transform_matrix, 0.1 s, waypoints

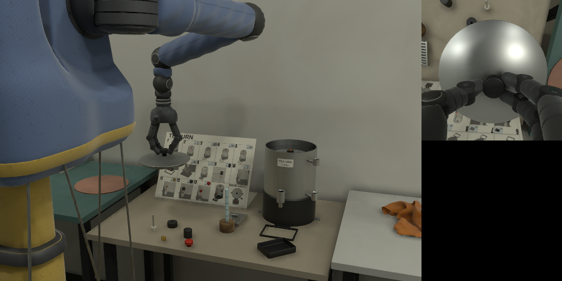R 732 128 265, 0 0 -100, -17 99 0, 24, tips 0 -23 176, 15 24 178, -15 23 177. Base. Camera -774 -907 779, 85 46 -26, 48 -88 -1
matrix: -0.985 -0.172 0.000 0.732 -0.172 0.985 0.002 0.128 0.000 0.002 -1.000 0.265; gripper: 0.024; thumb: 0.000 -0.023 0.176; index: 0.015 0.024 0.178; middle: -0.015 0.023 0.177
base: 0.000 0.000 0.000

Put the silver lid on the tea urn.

matrix: -0.984 -0.181 -0.002 0.756 -0.181 0.984 0.002 0.068 0.002 0.002 -1.000 0.301; gripper: 0.009; thumb: 0.000 0.000 0.166; index: 0.015 0.004 0.171; middle: -0.015 0.006 0.171
